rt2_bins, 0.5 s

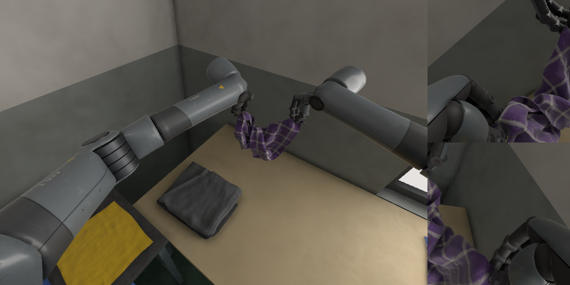R 711 -246 1099, 0 0 -100, 97 23 0, 0, tips 18 42 121, 24 57 124, 6 58 125, -13 52 121. L 726 -37 1099, 0 1 -100, -88 48 0, 0, tips 16 -44 121, 24 -58 124, 6 -56 124, -13 -52 121. Base. Head 5 45. Camera 133 7 1535, 70 6 -71, 9 -100 0

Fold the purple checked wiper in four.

0 81 113 128 127 129 103 255 128 128 128 128 128 128 128 128 128 128 128 128 90 122 128 128 128 144 255 128 128 128 128 128 128 128 128 128 128 128 128 128 128 128 128 128
